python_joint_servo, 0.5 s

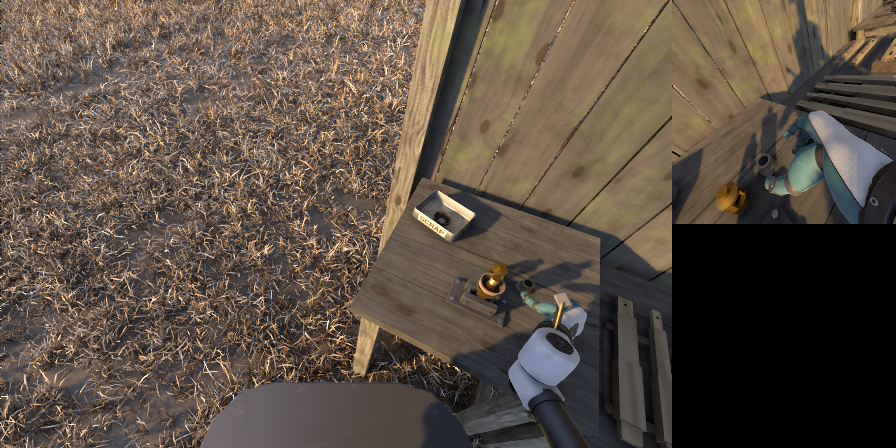R joints -22 30 88 -45 -41 162, 383 -500 64, 82 -5 -58, -6 -100 0, 45, tips 15 5 125, 15 88 126, 7 43 74, -10 40 66, -22 39 60. Torso joints 440. Base. Camera 65 -5 737, 63 1 -78, 1 -100 0
arm.servo_j([-0.379, 0.521, 1.537, -0.778, -0.711, 2.823])
arm.gripper.move(0.045)
arm.move_thumb(0.015, 0.005, 0.125)
arm.move_index(0.015, 0.088, 0.126)
arm.move_middle(0.007, 0.043, 0.074)
arm.move_ring(-0.010, 0.040, 0.066)
arm.move_little(-0.022, 0.039, 0.060)
torso.move(0.440)
base.move(0.000, 0.000, 0.000)

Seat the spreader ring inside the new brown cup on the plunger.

arm.servo_j([-0.200, 0.442, 1.310, -0.873, -0.613, 2.828])
arm.gripper.move(0.029)
arm.move_thumb(0.015, 0.016, 0.124)
arm.move_index(0.015, 0.077, 0.125)
arm.move_middle(0.006, 0.043, 0.074)
arm.move_ring(-0.010, 0.040, 0.067)
arm.move_little(-0.021, 0.039, 0.059)
